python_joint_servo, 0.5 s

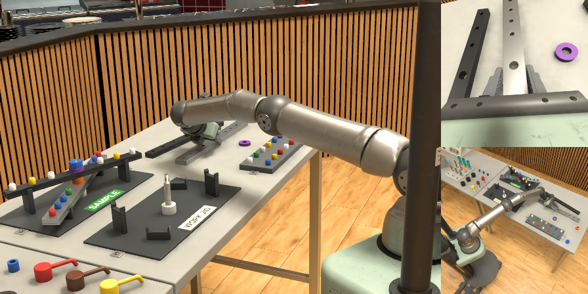R joints -10 76 -7 30 -49 62 -85, 857 -45 819, 41 -69 -60, -89 -45 -9, 40. Torso joints 409. Base. Camera -646 965 1422, 78 -54 -33, -58 -81 -4
arm.servo_j([-0.180, 1.327, -0.124, 0.522, -0.856, 1.076, -1.484])
arm.gripper.move(0.040)
torso.move(0.409)
base.move(0.000, 0.000, 0.000)

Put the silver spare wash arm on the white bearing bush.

arm.servo_j([-0.181, 1.298, -0.121, 0.529, -0.852, 1.090, -1.504])
arm.gripper.move(0.031)
